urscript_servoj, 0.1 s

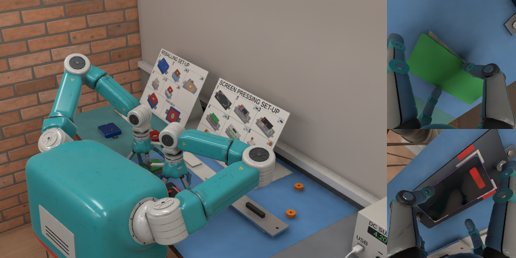R joints 98 34 -64 124 -79 95 -66, 296 -45 65, 0 -2 -100, 100 -6 0, 76, tips 0 -45 123, 93 0 112, 0 44 123, -91 0 113. L joints 128 65 -118 130 -71 58 -31, 359 205 29, 0 0 -100, -27 -96 0, 54, tips 0 33 123, 90 0 113, 0 -34 123, -90 0 113. Torso joints 294. Base. Camera -498 -955 938, 62 63 -47, 71 -71 -3
servoj([1.7131, 0.5892, -1.1217, 2.1558, -1.3744, 1.6640, -1.1456]) # right
rq_move(102) # right
set_thumb([0.000, -0.045, 0.123]) # right
set_index([0.093, 0.000, 0.112]) # right
set_middle([0.000, 0.044, 0.123]) # right
set_ring([-0.091, 0.000, 0.113]) # right
servoj([2.2380, 1.1337, -2.0550, 2.2730, -1.2343, 1.0131, -0.5334]) # left
rq_move(146) # left
set_thumb([0.000, 0.033, 0.123]) # left
set_index([0.090, 0.000, 0.113]) # left
set_middle([0.000, -0.034, 0.123]) # left
set_ring([-0.090, 0.000, 0.113]) # left
set_torso([0.294])
set_base([0.000, 0.000, 0.0000])

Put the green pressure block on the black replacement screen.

servoj([1.6922, 0.7407, -1.0580, 2.1603, -1.3135, 1.7126, -1.2602]) # right
rq_move(101) # right
set_thumb([0.000, -0.046, 0.123]) # right
set_index([0.096, 0.000, 0.109]) # right
set_middle([0.000, 0.045, 0.123]) # right
set_ring([-0.094, 0.000, 0.110]) # right
servoj([2.2380, 1.1348, -2.0531, 2.2719, -1.2308, 1.0145, -0.5361]) # left
rq_move(176) # left
set_thumb([0.000, 0.019, 0.118]) # left
set_index([0.085, 0.000, 0.116]) # left
set_middle([0.000, -0.012, 0.115]) # left
set_ring([-0.084, 0.000, 0.117]) # left
set_base([0.000, 0.000, -0.0001])
